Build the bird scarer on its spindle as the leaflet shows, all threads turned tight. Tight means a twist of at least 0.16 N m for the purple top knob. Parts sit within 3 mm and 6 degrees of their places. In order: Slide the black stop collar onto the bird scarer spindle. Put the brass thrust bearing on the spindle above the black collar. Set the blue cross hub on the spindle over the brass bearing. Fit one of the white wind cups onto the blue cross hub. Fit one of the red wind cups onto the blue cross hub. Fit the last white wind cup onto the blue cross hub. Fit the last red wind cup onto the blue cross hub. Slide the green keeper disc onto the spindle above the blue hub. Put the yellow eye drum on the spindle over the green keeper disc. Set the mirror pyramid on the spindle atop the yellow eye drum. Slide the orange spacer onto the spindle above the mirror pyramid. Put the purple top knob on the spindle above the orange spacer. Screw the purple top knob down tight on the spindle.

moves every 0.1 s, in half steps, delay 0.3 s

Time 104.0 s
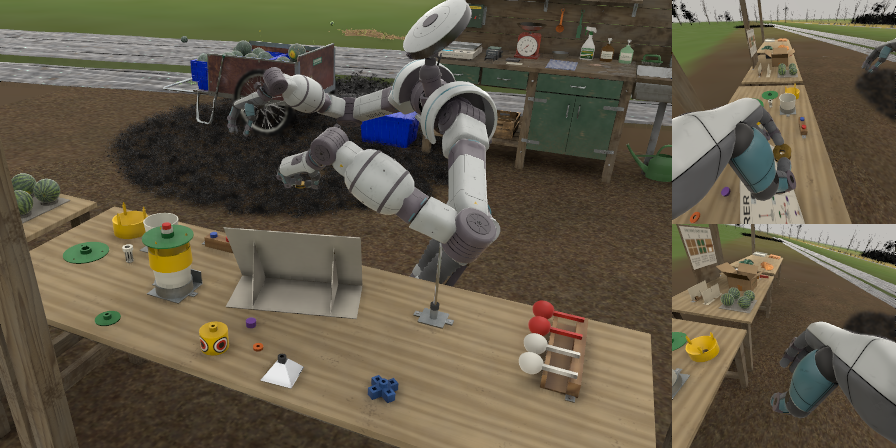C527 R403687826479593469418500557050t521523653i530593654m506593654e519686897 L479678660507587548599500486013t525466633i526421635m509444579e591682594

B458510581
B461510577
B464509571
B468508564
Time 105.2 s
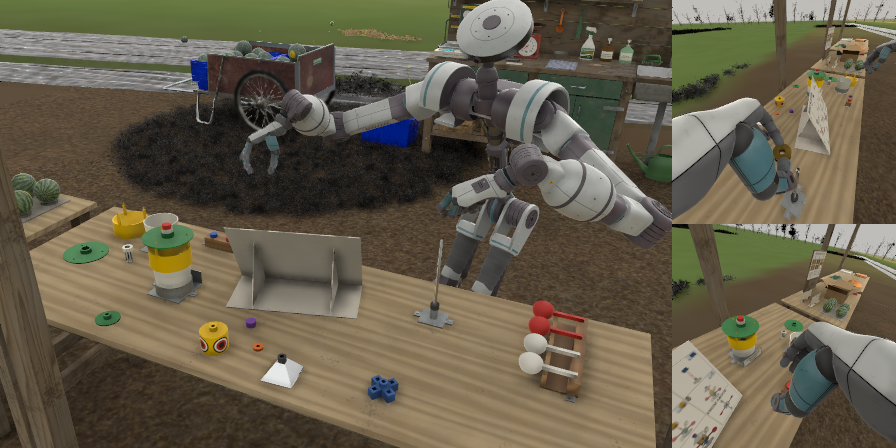C527 R437686721497593463400500508050t521523653i530593654m506593654e500686837 L586677615481587545593501537013t525466633i526421635m509444579e720683616

hold
hold
hold
hold
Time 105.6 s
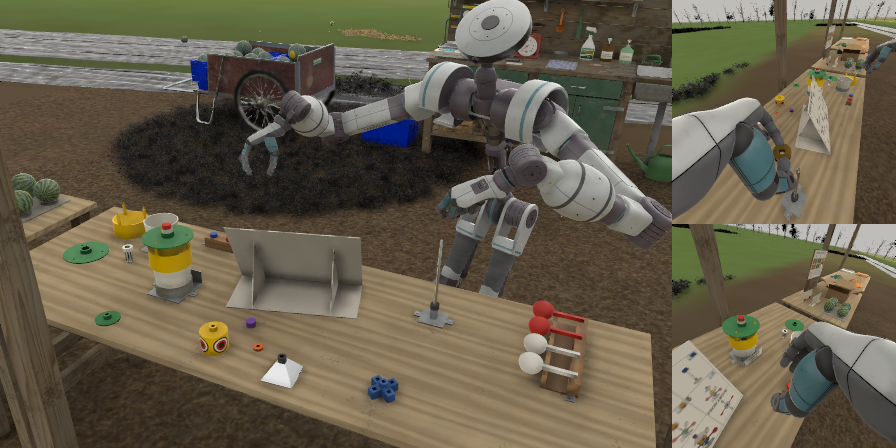C527 R436687721497593463400500508050t521523653i530593654m506593654e500686837 L585678615482587545593500537013t525466633i526421635m509444579e720683616

hold
hold
hold
L500510500
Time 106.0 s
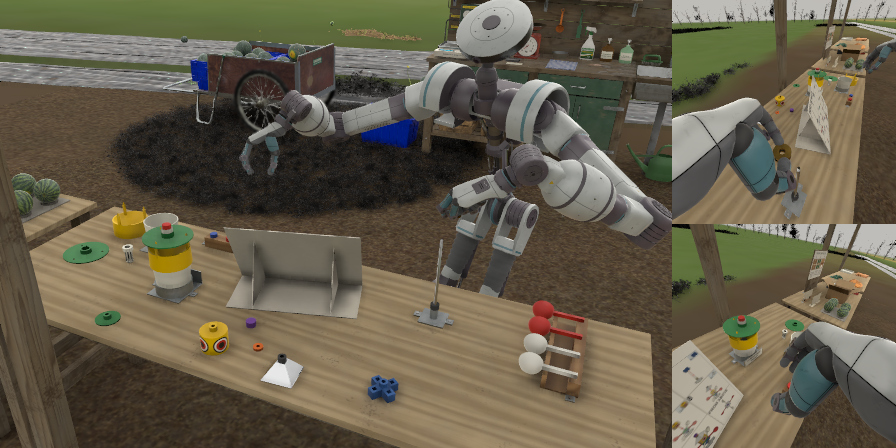C527 R436687720497593463400500508050t521523653i530593654m506593654e500686837 L585678615482587545593500537013t525466633i526421635m509444579e721682616

L498522499
L496544500500502500500
L493562500
L492572502500502500500
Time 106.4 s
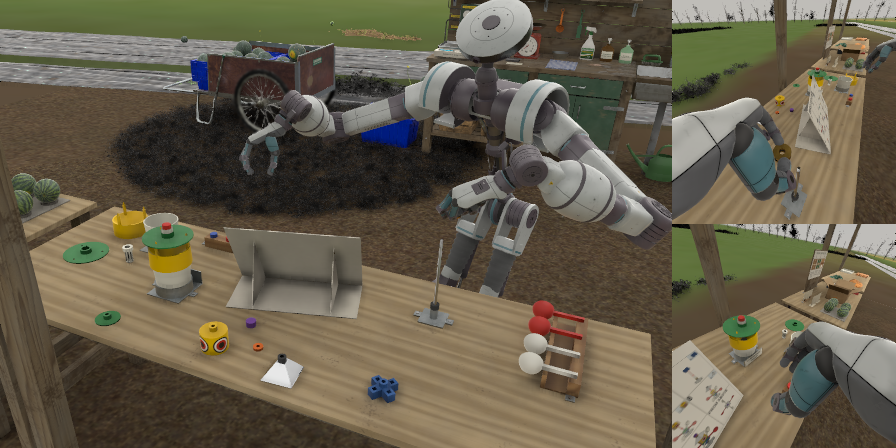C527 R436687721497593463400500508050t521523653i530593654m506593654e500686837 L585679615482587545593500537013t525466633i526421635m509444579e721683616

L492568502
L494552501500502500500
L497534501
L500516500
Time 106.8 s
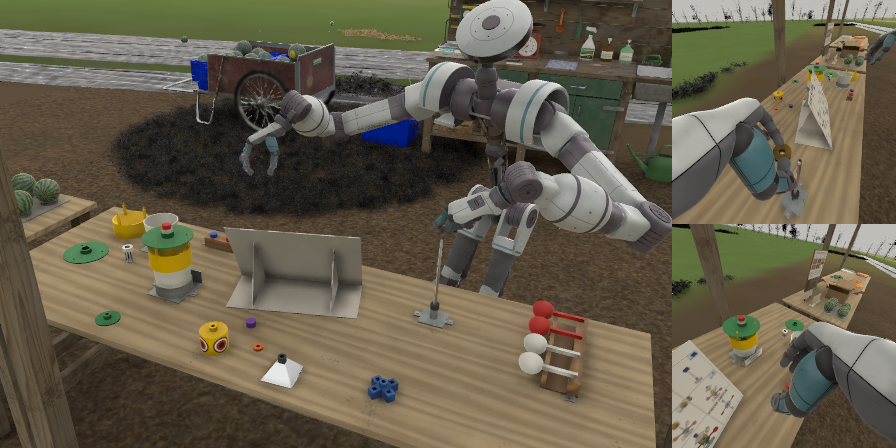C527 R436687720497593463400500508050t521523653i530593654m506593654e500686837 L584691615483587545593500536013t525466633i526421635m509444579e722687619

hold
hold
hold
hold
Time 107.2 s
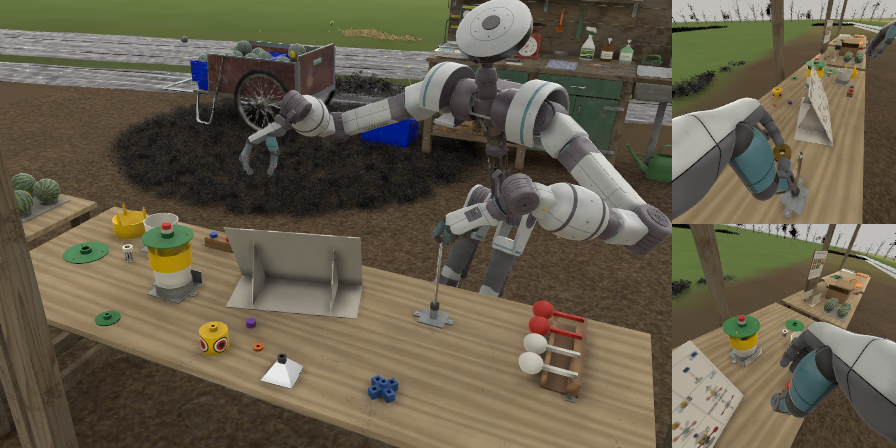C527 R436687720497593463400500508050t521523653i530593654m506593654e500686837 L583698615483587546594500535013t525466633i526421635m509444579e722690621

L495502508
L492502521
L485504535
L483506541501500498500
L486514534
L492518521
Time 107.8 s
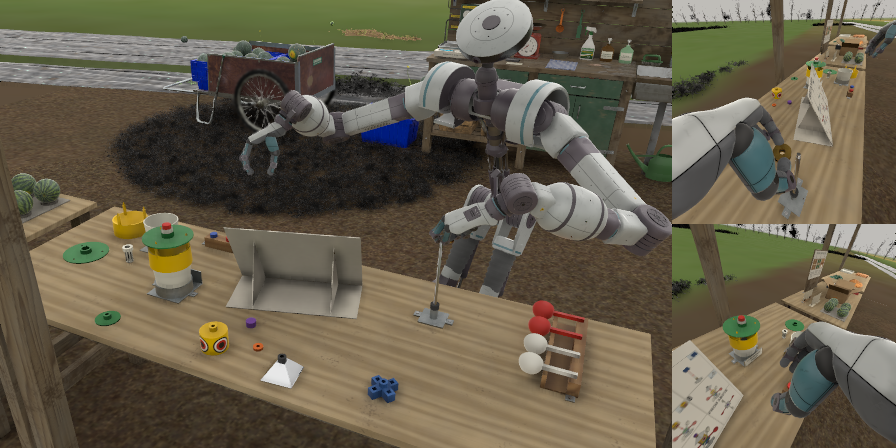C527 R436687720497593463400500508050t521523653i530593654m506593654e500686837 L582698617483587546594500535013t525466633i526421635m509444579e722691621

L497522508
L499524502
L500524500
L500520500
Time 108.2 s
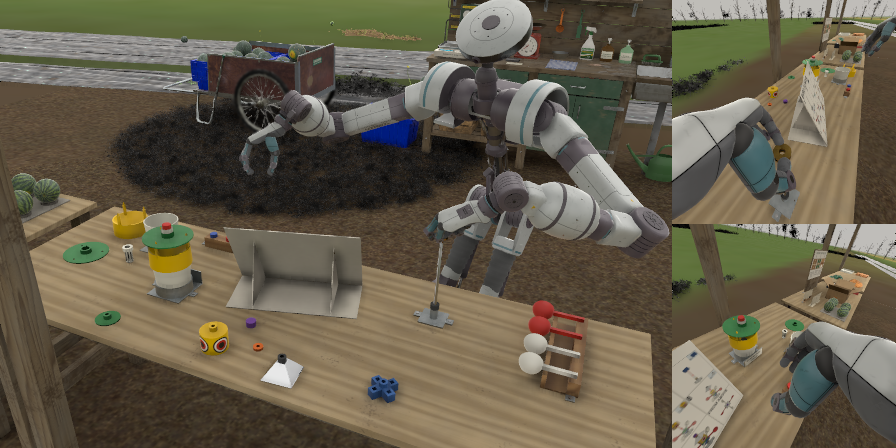C527 R436687721497593463400500508050t521523653i530593654m506593654e500686837 L579700624484587546594499535013t525466633i526421635m509444579e720693621

hold
L500504500
hold
hold
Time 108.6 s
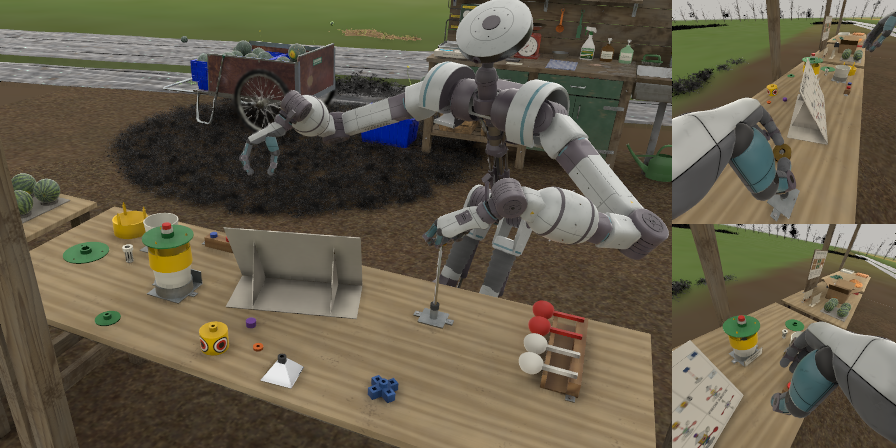C527 R436687720497593463400500508050t521523653i530593654m506593654e500686837 L579705624484587546594499535013t525466633i526421635m509444579e721695623

L500508500
L500520500
L500542500
L500562500
L502582501
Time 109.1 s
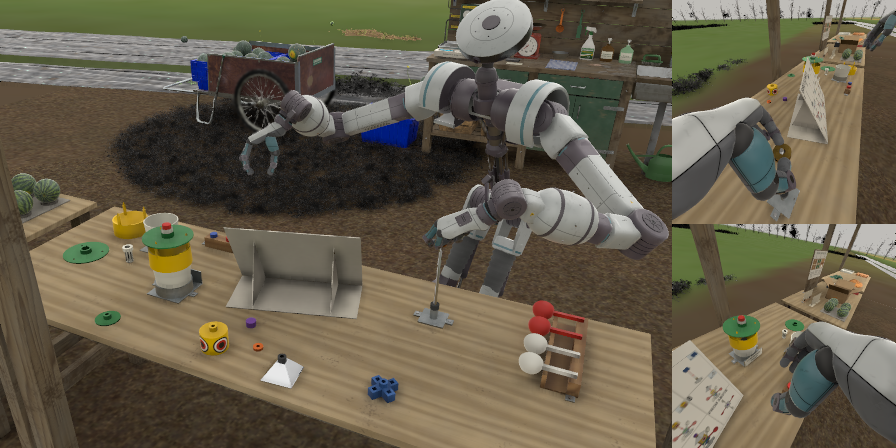C527 R436687720497593463400500508050t521523653i530593654m506593654e500686837 L579706624484587546594499535013t525466633i526421635m509444579e721695623

L500590500
L500596500
L502596501
L502594501
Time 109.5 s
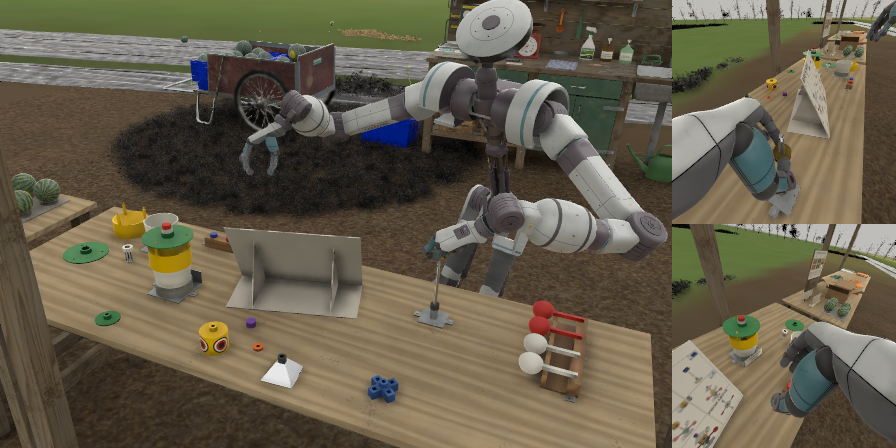C527 R436687720497593463400500508050t521523653i530593654m506593654e500686837 L579718624484587546594499535013t525466633i526421635m509444579e722699626

L500594500
L500588500
L502578501
L502558501
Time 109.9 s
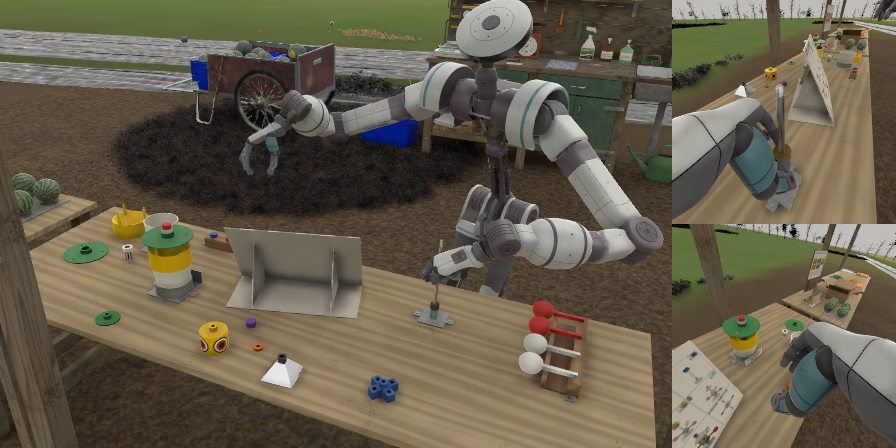C527 R436687720497593463400500508050t521523653i530593654m506593654e500686837 L579737624484587546594499535013t525466633i526421635m509444579e724705632

L499542502
L499526502
L502518501
hold
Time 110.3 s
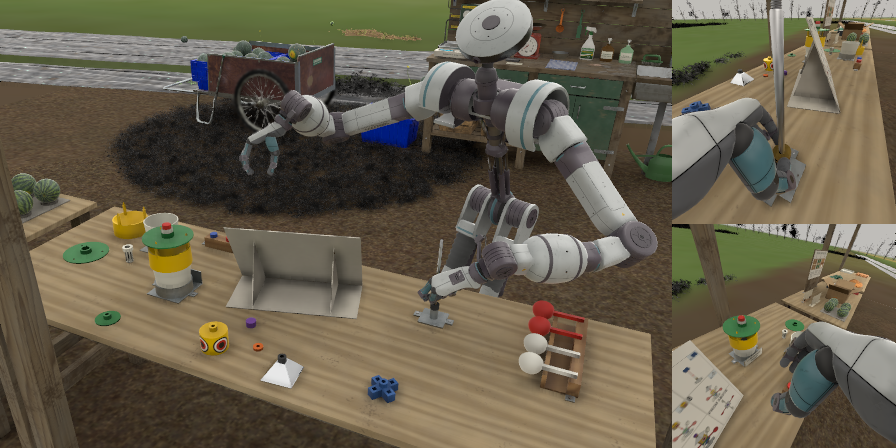C527 R436687720497593463400500508050t521523653i530593654m506593654e500686837 L580753624484587546594499535013t524466633i526421635m509444579e723711636

hold
L499500502
hold
Lt501496499i501506498
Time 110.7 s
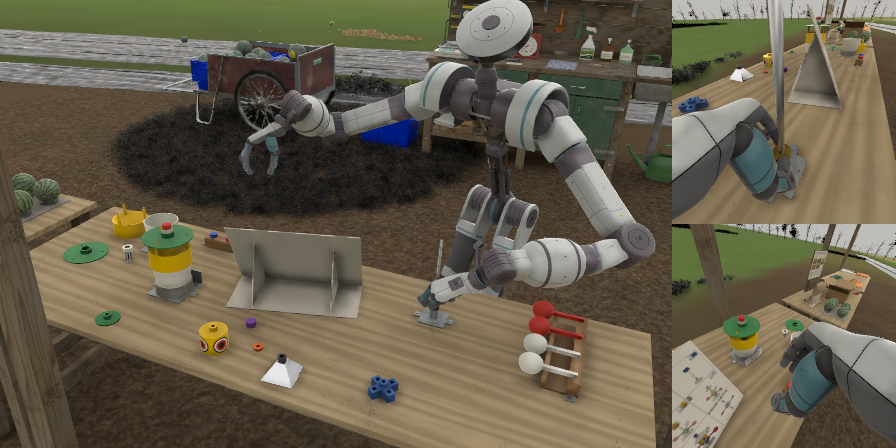C527 R436687720497593463400500508050t521523653i530593654m506593654e500686837 L579757624484587546594499535013t524466633i526421635m509444579e723712637

Lt500499499i500502499
Lt500501500i500499500
hold
Lt500501500
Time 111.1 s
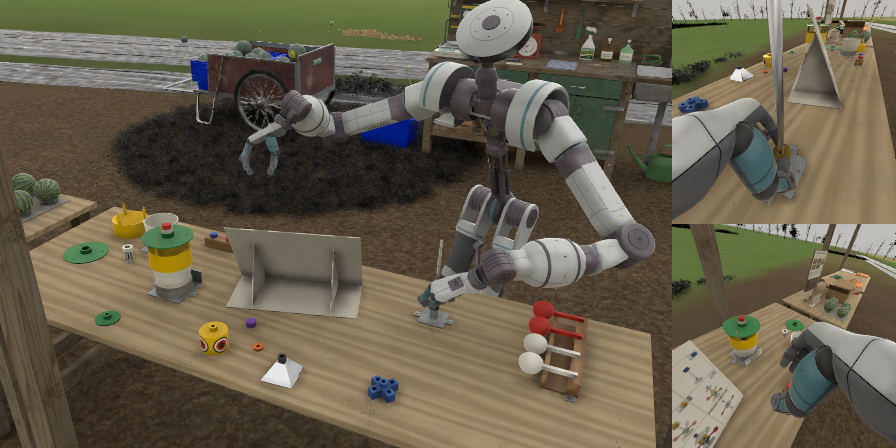C527 R436687720497593463400500508050t521523653i530593654m506593654e500686837 L579757624484587546594499535013t524466633i526421635m509444579e723712637

Lt500502500i500499500
Lt500504500i500497500
hold
Lt500501500i499497500m500501502
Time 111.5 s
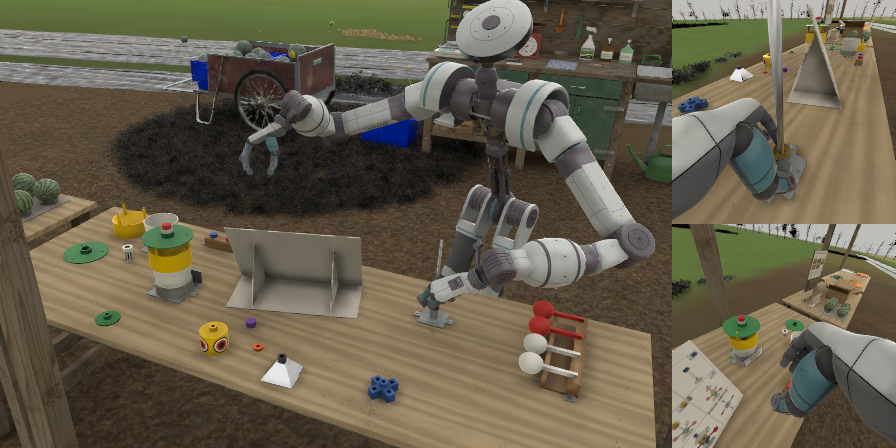C527 R436687721497593463400500508050t521523653i530593654m506593654e500686837 L579757624484587546594499535015t524467633i526419636m509444579e723712637

Lt500499500m500501507
Lt500498500m500500507
L501498498m500500508
L501496498m500500507
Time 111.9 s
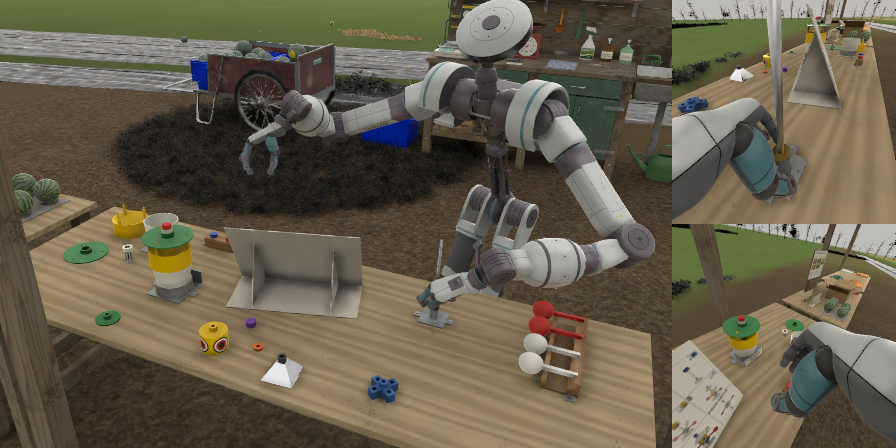C527 R436687721497593463400500508050t521523653i530593654m506593654e500686837 L579757624484587546594499535020t524470633i526416636m509445579e723712637

L504494490m500501506
L507492481
L514484464
L517476451
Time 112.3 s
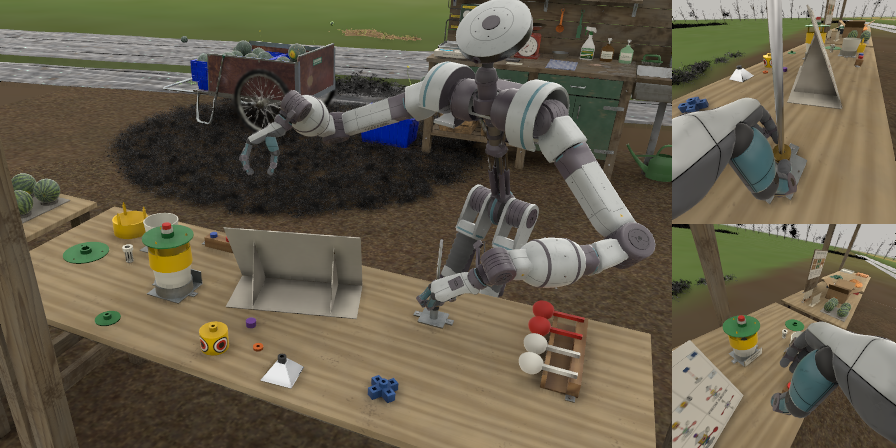C527 R436687720497593463400500508050t521523653i530593654m506593654e500686837 L579757624484587546594499535018t524469633i525415636m509446589e723712637

L514468433500496500500
L503466421500492500500
L479468413502490501500
L454478412502490501500
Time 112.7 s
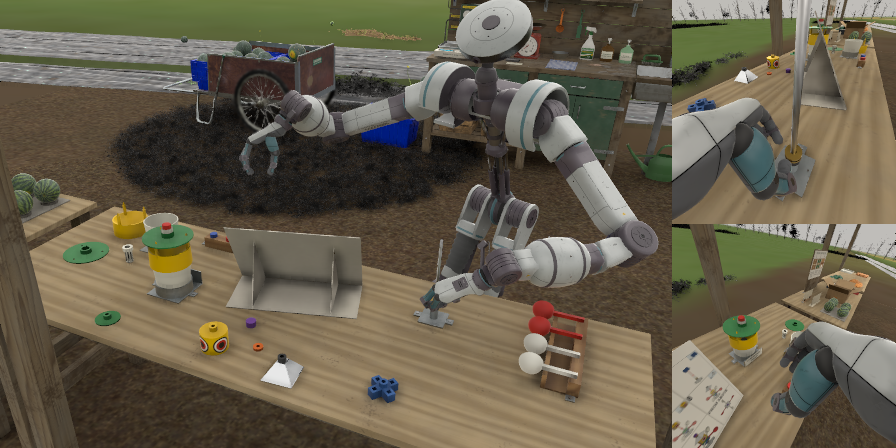C527 R436687721497593463400500508050t521523653i530593654m506593654e500686837 L582754617484587546594499535017t524468633i525415636m509446592e724709635

L434490413500488500500
L425498417500486500500
L423506420500484500500
L424510421499484502500
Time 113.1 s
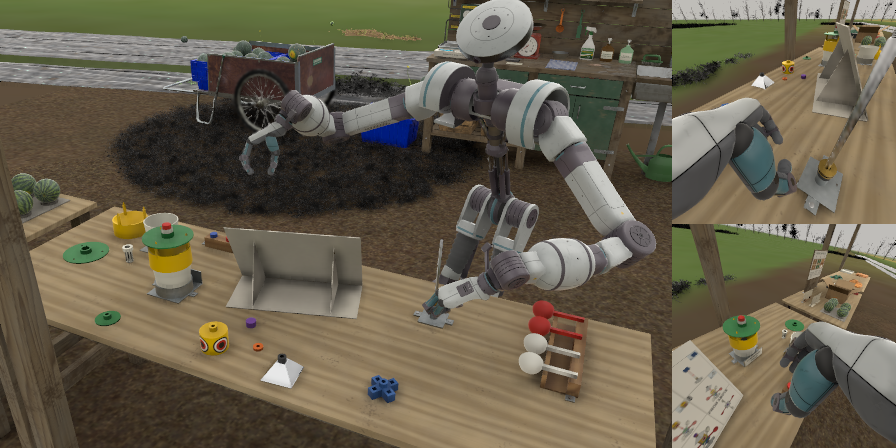C527 R436686721497593463400500508050t521523653i530593654m506593654e500686837 L578748600480587546591499541017t524468633i525415636m509446592e717708630

L427514418497484501500
L430512413497484501500
L435506409497484501500
L437500408497484501500
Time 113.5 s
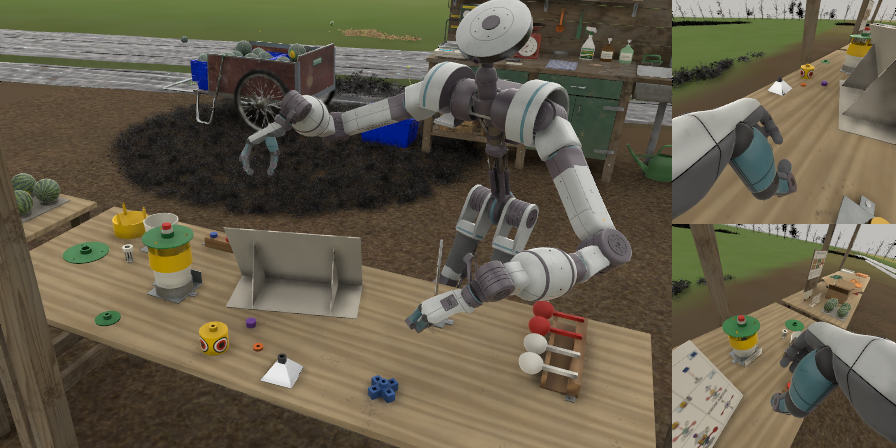C527 R436687720497593463400500508050t521523653i530593654m506593654e500686837 L563748583476586545587499549017t524468633i525415636m509446592e698712626

L438492407497484501500
L438490407497484501500
L440498408497484501500
L443516414497486501500
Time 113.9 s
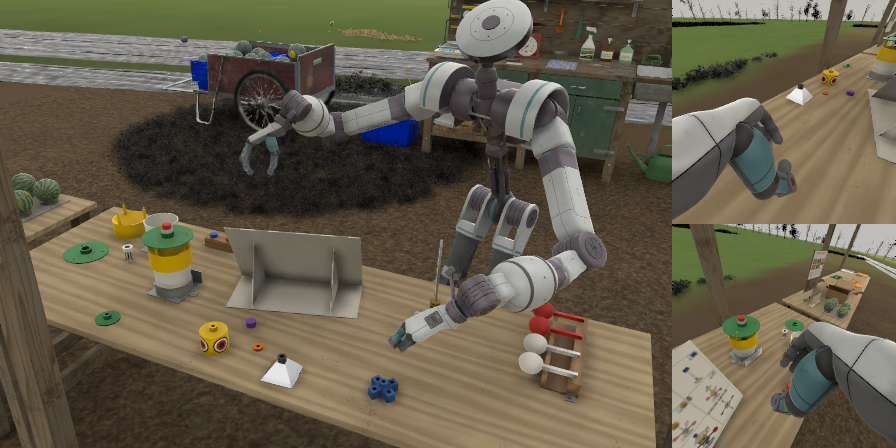C527 R436687720497593463400500508050t521523653i530593654m506593654e500686837 L549749565471586542581499558017t524468633i525415636m509446592e679712623

L459540438497488501500
L478558464
L492556486498494499500
L499536494
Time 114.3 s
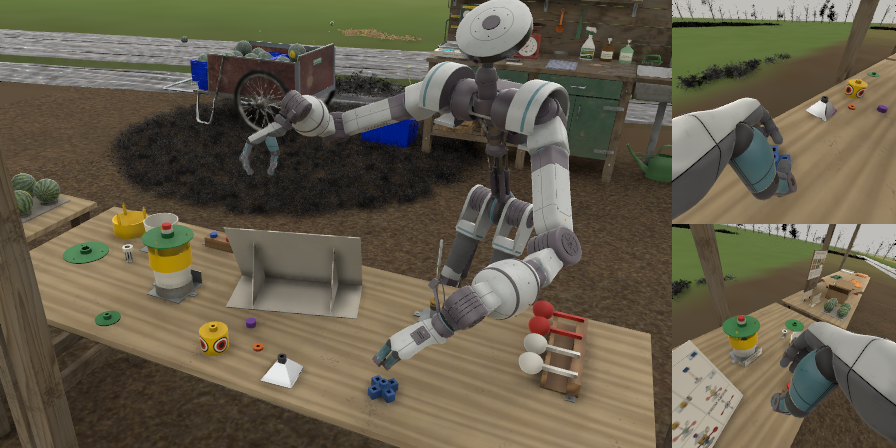C527 R436687721497593463400500508050t521523653i530593654m506593654e500686837 L537749546466585540576499566017t524468633i525415636m509446592e658706619

L500518500
hold
L500502500
hold
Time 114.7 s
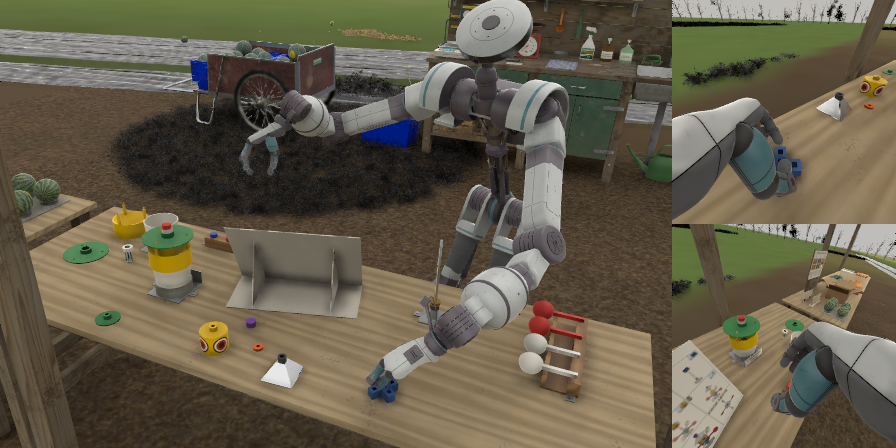C527 R436687720497593463400500508050t521523653i530593654m506593654e500686837 L533758541465585539573499568017t524468633i525415636m509446592e650706620

hold
hold
hold
L503504499
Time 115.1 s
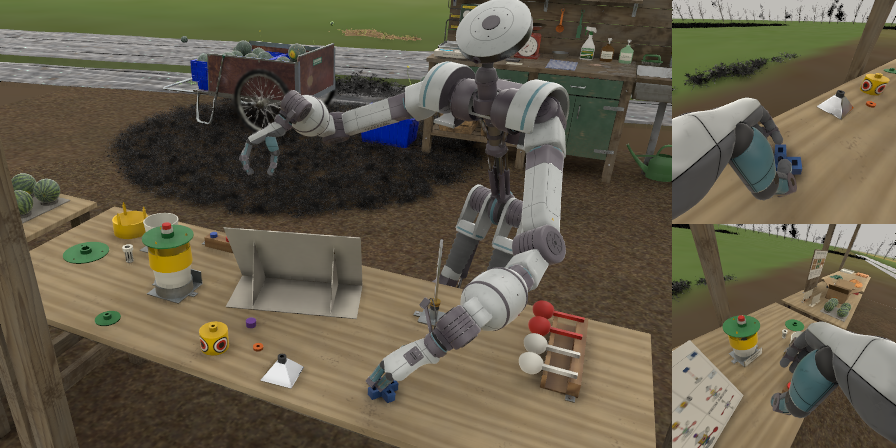C527 R436687721497593463400500508050t521523653i530593654m506593654e500686837 L534759541465586538573500569017t524468633i525415636m509446592e650706621

L503506499
L503510499
L503510499
L503512499
L503510499
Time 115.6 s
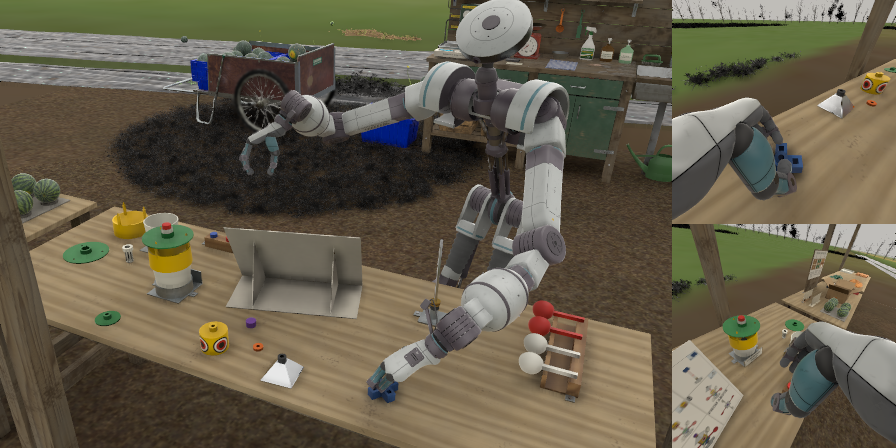C527 R436687721497593463400500508050t521523653i530593654m506593654e500686837 L534760541465586538573500569017t524468633i525415636m509446592e650706621

L500510500
L500510500
L500512500
L500512500
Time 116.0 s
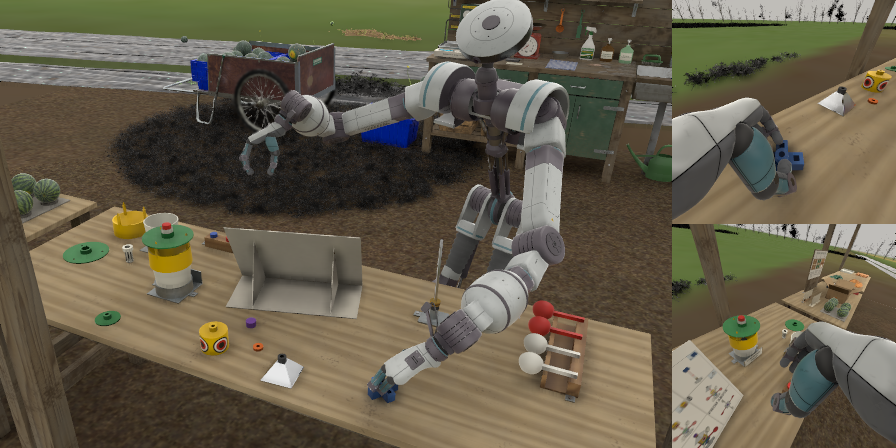C527 R436687720497593463400500508050t521523653i530593654m506593654e500686837 L535762541465586538573500569017t524468633i525415636m509446592e649707621

L500512500
L500510500
L500512500
L500500500
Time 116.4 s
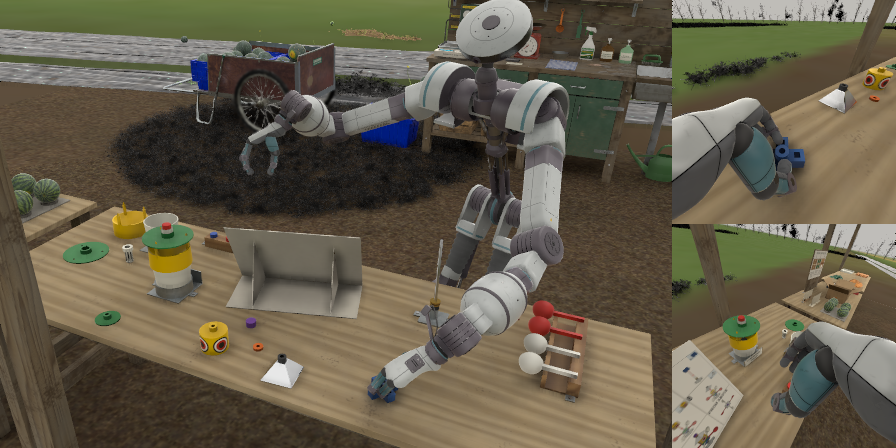C527 R436687720497593463400500508050t521523653i530593654m506593654e500686837 L535765541465586538573500569017t524468633i525415636m509446592e649707622

hold
hold
hold
Li500500499
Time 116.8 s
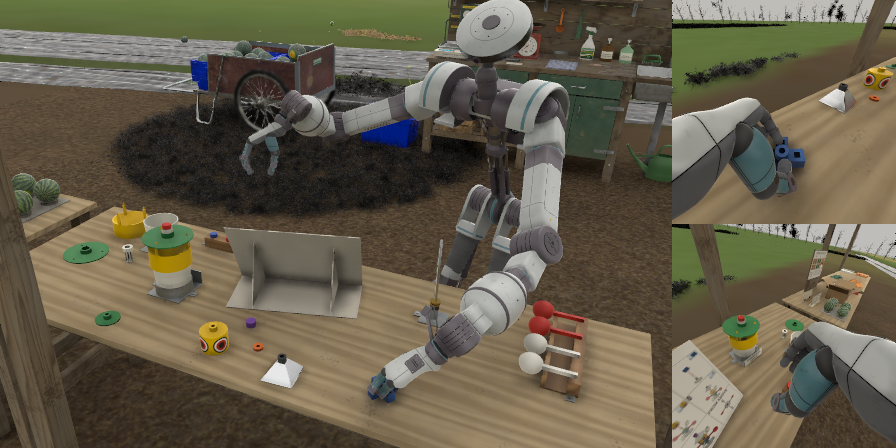C527 R436687721497593463400500508050t521523653i530593654m506593654e500686837 L535765541465586538573500569017t525468633i525415635m509446592e648707622

hold
Lt500497500i501503500
Lt500495500i501504501
Li500504501
Li500505500
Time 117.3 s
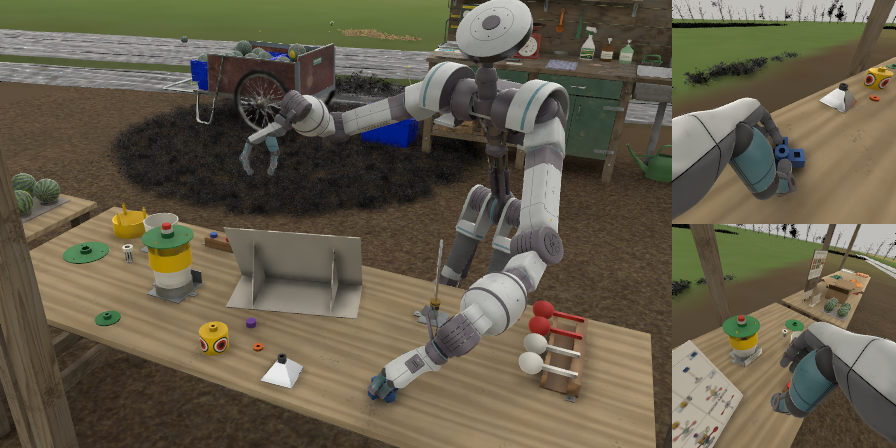C527 R436687721497593463400500508050t521523653i530593654m506593654e500686837 L535765541465586538573500569017t525468633i525415635m509446592e648707622

Li500505500
Lt500499500i501505500
Lt499503500i500501500
Lt500500499i501502499
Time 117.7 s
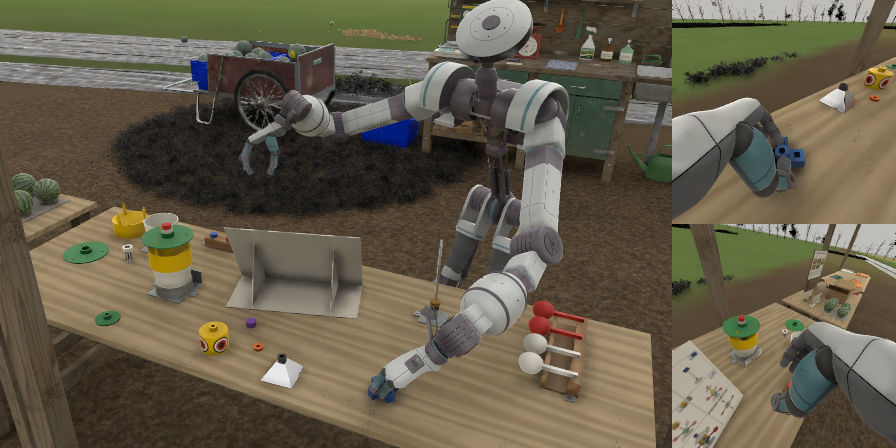C527 R436687721497593463400500508050t521523653i530593654m506593654e500686837 L535765541465586538573500569010t525464633i526420635m509446592e648707622

Lt500496498i500504498m500500497
Lt500494498i501506497m500501496
hold
Lt501493498i501507497m500500496
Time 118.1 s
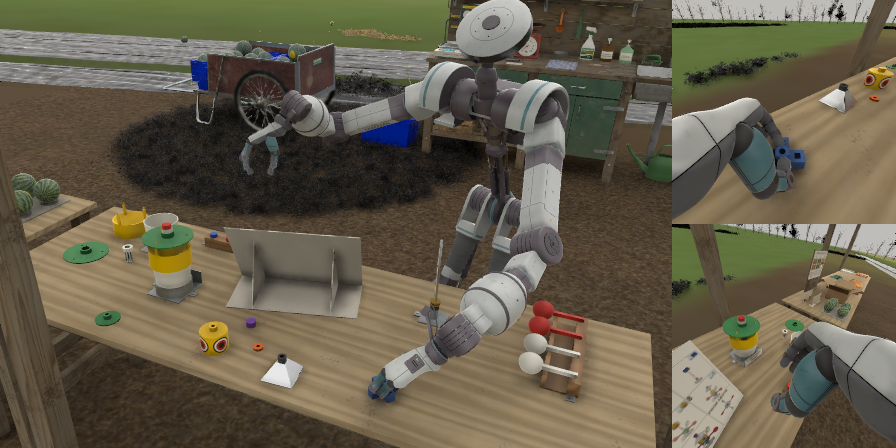C527 R436687721497593463400500508050t521523653i530593654m506593654e500686837 L535765541465586538573500569010t524465633i526423636m509446592e648707622

Lm500500496
Lm500500496
Lm500500496
Lm500500496
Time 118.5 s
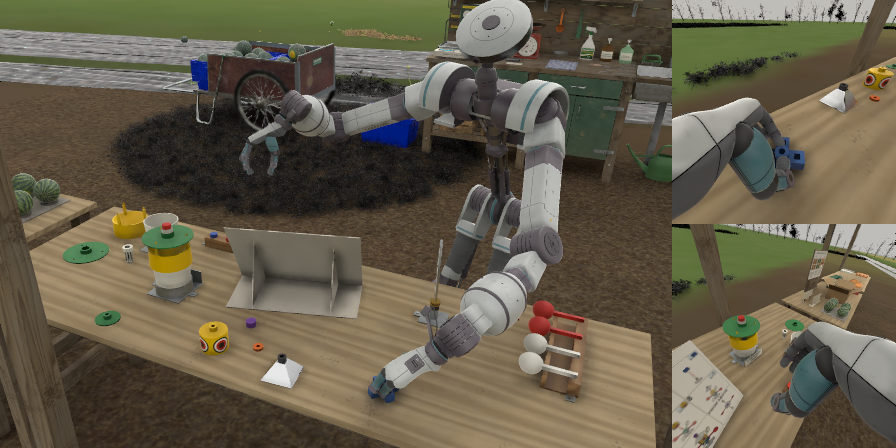C527 R436687720497593463400500508050t521523653i530593654m506593654e500686837 L535765541465586538573500569007t524463633i527425635m509447588e648707622

L500496500
L500486500m500499497
L500470500
L502456501500504500500
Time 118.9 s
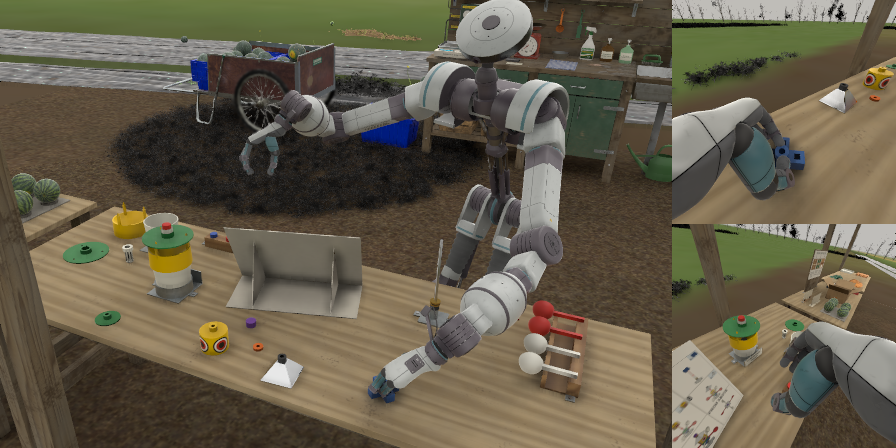C527 R436687720497593463400500508050t521523653i530593654m506593654e500686837 L535765541465586538573500569006t524462633i527425635m509447583e648707622

L508442510500508500500m500498498
L516426524500514500500
L527422543500520500500
L540426563500526500500
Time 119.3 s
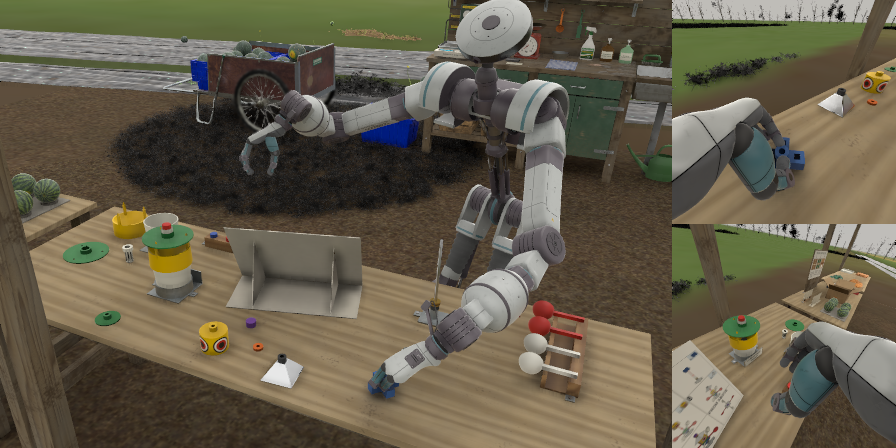C527 R436687720497593463400500508050t521523653i530593654m506593654e500686837 L534760541465586538573500568007t524462633i527424635m509446580e650706621

L548436578502528501500
L552440583502530501500
L552440583503532499500e567496495
L552440583503534499500e559490493
